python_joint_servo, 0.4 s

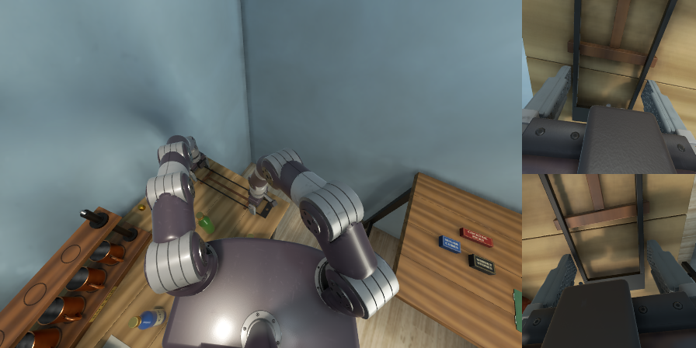R joints -36 55 42 62 0 21 -29, 395 57 26, 0 0 -100, 90 -43 0, 94. L joints 22 84 12 39 0 45 -138, 551 387 27, 0 0 -100, -90 43 0, 94. Torso joints 809. Base. Camera 14 9 892, 54 5 -84, 9 -100 0
right.servo_j([-0.631, 0.960, 0.727, 1.088, 0.008, 0.365, -0.505])
right.gripper.move(0.094)
left.servo_j([0.385, 1.459, 0.216, 0.683, 0.004, 0.786, -2.403])
left.gripper.move(0.094)
torso.move(0.809)
base.move(0.000, 0.000, 0.000)

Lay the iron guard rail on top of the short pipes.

right.servo_j([-0.631, 0.992, 0.725, 1.067, 0.008, 0.352, -0.506])
left.servo_j([0.384, 1.503, 0.200, 0.650, 0.004, 0.786, -2.402])
